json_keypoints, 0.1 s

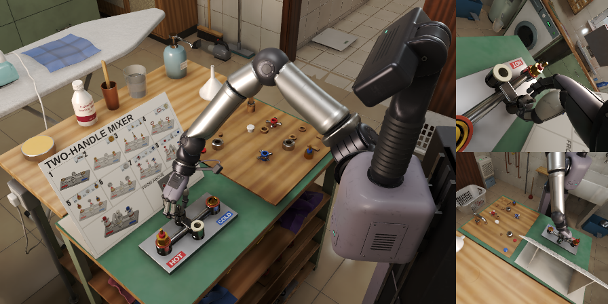R 516 -149 69, 1 0 -100, 47 88 0, 34, tips 13 16 104, 20 62 105, 6 62 105, -8 34 55. Base. Camera 302 625 1000, 7 -74 -67, -100 -9 -1
{"arm": {"points": [514.5, -148.3, 189.4, 503.0, -172.4, 69.3, 528.4, -124.7, 69.5], "thumb": [13.2, 15.6, 104.4], "index": [19.6, 62.2, 104.8], "middle": [5.5, 62.3, 104.9], "ring": [-8.3, 33.5, 55.3]}, "base": [0.0, 0.0, 0.000]}

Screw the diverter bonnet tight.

{"arm": {"points": [514.3, -149.8, 189.6, 519.0, -174.4, 69.5, 509.8, -124.7, 69.6], "thumb": [12.8, 16.2, 104.3], "index": [19.6, 57.2, 104.8], "middle": [5.5, 56.8, 104.9], "ring": [-8.3, 33.5, 55.4]}, "base": [0.0, -0.1, 0.000]}
